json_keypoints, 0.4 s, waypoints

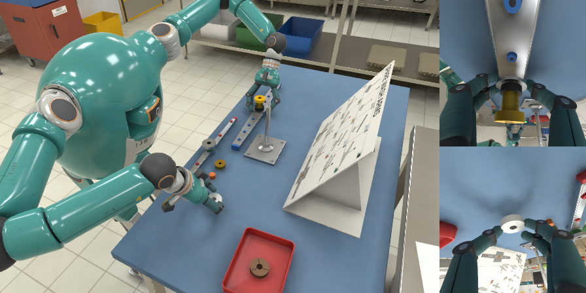R 458 -156 44, 21 53 -82, -86 51 11, 32, tips 0 -25 146, 12 26 147, -12 21 146. L 419 295 24, -1 -53 -85, 100 -3 0, 40, tips 0 29 145, 12 -29 146, -12 -28 146. Base. Camera 716 -601 663, -35 67 -66, 90 44 -4
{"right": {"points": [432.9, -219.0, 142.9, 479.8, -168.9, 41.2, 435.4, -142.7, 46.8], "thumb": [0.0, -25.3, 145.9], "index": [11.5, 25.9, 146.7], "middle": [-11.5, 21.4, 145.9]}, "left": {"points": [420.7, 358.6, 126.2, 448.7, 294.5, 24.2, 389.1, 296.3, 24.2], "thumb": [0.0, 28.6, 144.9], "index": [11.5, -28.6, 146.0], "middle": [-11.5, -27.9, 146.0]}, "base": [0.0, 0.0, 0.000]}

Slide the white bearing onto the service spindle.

{"right": {"points": [457.2, -128.7, 261.1, 489.6, -69.1, 160.5, 456.2, -55.1, 164.6], "thumb": [0.0, -21.7, 145.1], "index": [11.5, 21.2, 145.8], "middle": [-11.5, 21.1, 145.5]}, "left": {"points": [420.6, 358.9, 126.9, 441.6, 294.8, 25.1, 396.3, 296.2, 25.0], "thumb": [0.0, -1.6, 133.5], "index": [11.5, -2.7, 137.1], "middle": [-11.5, -3.5, 137.9]}}
